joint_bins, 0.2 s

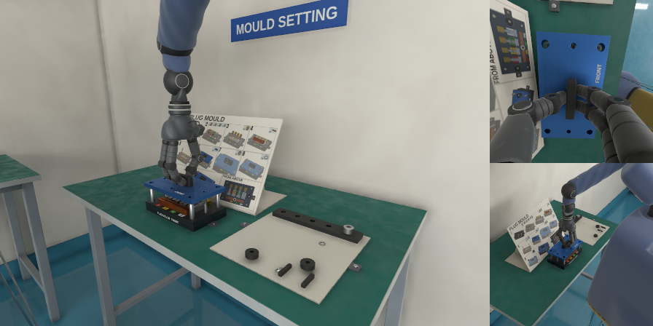R joints 104 30 -117 119 -67 2 -22, 633 -105 892, -1 0 -100, -95 -30 1, 10, tips 0 -17 176, 15 14 178, -15 15 178. Torso joints 709. Base. Camera 378 -854 1136, 51 82 -26, 85 -53 -1

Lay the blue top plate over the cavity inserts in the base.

127 128 128 127 128 128 128 0 128 128 128 128 128 128 128 128 128 128 128 128 128
